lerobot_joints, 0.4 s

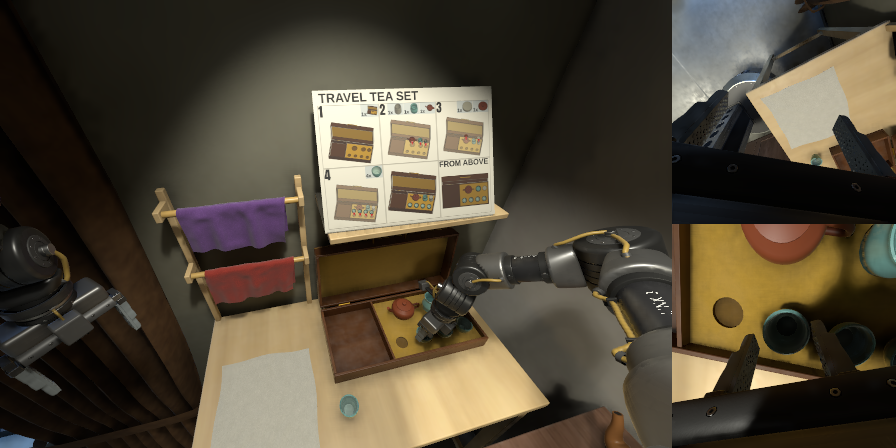R joints 79 54 -118 97 -44 -14 105, 487 -396 71, 16 7 -98, 40 -92 0, 55. L joints 127 44 -126 123 -69 17 -147, 448 317 361, 0 0 -100, 75 -66 0, 110. Torso joints 889. Base. Head -14 35. Camera 136 -22 781, 79 -20 -58, -25 -97 0
{"right_j1.pos": 78.9, "right_j2.pos": 53.7, "right_j3.pos": -118.3, "right_j4.pos": 96.8, "right_j5.pos": -43.6, "right_j6.pos": -13.7, "right_j7.pos": 105.4, "right_grip.pos": 50, "left_j1.pos": 127.1, "left_j2.pos": 43.6, "left_j3.pos": -126.1, "left_j4.pos": 122.7, "left_j5.pos": -68.8, "left_j6.pos": 17.2, "left_j7.pos": -147.4, "left_grip.pos": 100, "t1.pos": 888.9, "forward.pos": 0.0, "left.pos": 0.0, "turn_left.pos": 0.0, "pan.pos": -14.3, "tilt.pos": 35.4}

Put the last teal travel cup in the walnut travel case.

{"right_j1.pos": 80.3, "right_j2.pos": 54.8, "right_j3.pos": -117.8, "right_j4.pos": 99.0, "right_j5.pos": -45.4, "right_j6.pos": -14.0, "right_j7.pos": 106.4, "right_grip.pos": 50, "left_j1.pos": 127.1, "left_j2.pos": 43.6, "left_j3.pos": -126.1, "left_j4.pos": 122.6, "left_j5.pos": -68.8, "left_j6.pos": 17.2, "left_j7.pos": -147.4, "left_grip.pos": 100, "t1.pos": 888.9, "forward.pos": 0.1, "left.pos": 0.0, "turn_left.pos": 0.0, "pan.pos": -14.2, "tilt.pos": 35.4}
